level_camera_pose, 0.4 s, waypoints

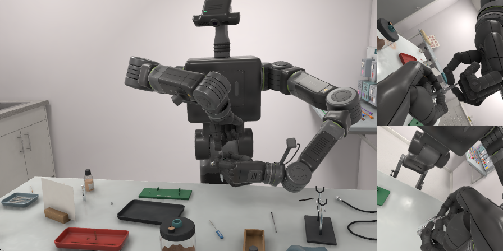R 82 306 934, 3 100 7, 38 -8 92, 0, tips 17 35 106, 19 54 107, 7 44 73, -10 40 65, -21 39 59. L 71 325 939, -70 -21 68, 70 -2 72, 0, tips 18 -36 106, 19 -55 108, 7 -45 62, -11 -43 55, -23 -42 51. Base. Camera 502, -1 24 97, 100 4 0
R521577483503600507538492592000t500500500i500500500m500500500r500500500l500500500 L518581485430479568570498572000t500500500i500500500m500500500r500500500l500500500 B500500500

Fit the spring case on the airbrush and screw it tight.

R520577483507600505582491557000t501506497i501493497m500500495r500500495l501501496 Lt502481489i505521482m500500499r501500500l501500499
